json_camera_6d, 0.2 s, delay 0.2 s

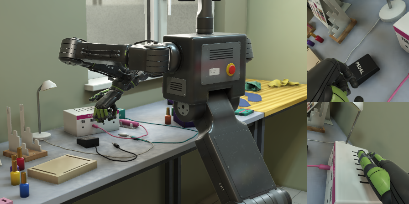R -187 27 2248, -19 98 -9, -96 -20 -21, 29, tips 55 104 75, 27 143 97, 5 153 103, -18 142 100, -39 118 91. L -195 87 2031, 9 96 25, 85 -20 49, 7, tips 17 -31 106, 18 -63 108, 7 -44 72, -10 -41 63, -22 -40 56. Base. Camera 573, 0 -98 -20
{"right": {"position": [-0.187, 0.027, 2.248], "rotation": [0.227, -0.047, -0.973, -0.955, -0.205, -0.213], "gripper": 0.029, "thumb": [0.055, 0.104, 0.075], "index": [0.027, 0.143, 0.097], "middle": [0.005, 0.153, 0.103], "ring": [-0.018, 0.142, 0.100], "little": [-0.039, 0.118, 0.091]}, "left": {"position": [-0.195, 0.087, 2.031], "rotation": [-0.528, -0.167, 0.833, 0.845, -0.203, 0.495], "gripper": 0.007, "thumb": [0.017, -0.031, 0.106], "index": [0.018, -0.063, 0.108], "middle": [0.007, -0.044, 0.072], "ring": [-0.010, -0.041, 0.063], "little": [-0.022, -0.040, 0.056]}, "base": [0.000, 0.000, 0.000]}

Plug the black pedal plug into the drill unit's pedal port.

{"right": {"position": [-0.183, 0.027, 2.250], "rotation": [0.227, -0.050, -0.973, -0.956, -0.201, -0.213], "gripper": 0.029, "thumb": [0.055, 0.104, 0.075], "index": [0.027, 0.143, 0.097], "middle": [0.005, 0.153, 0.103], "ring": [-0.018, 0.145, 0.097], "little": [-0.040, 0.122, 0.086]}, "left": {"position": [-0.153, 0.117, 1.961], "rotation": [-0.446, -0.172, 0.878, 0.895, -0.106, 0.433], "gripper": 0.007, "thumb": [0.017, -0.032, 0.105], "index": [0.017, -0.063, 0.108], "middle": [0.007, -0.044, 0.075], "ring": [-0.010, -0.041, 0.066], "little": [-0.021, -0.040, 0.058]}, "base": [0.000, 0.000, 0.001]}
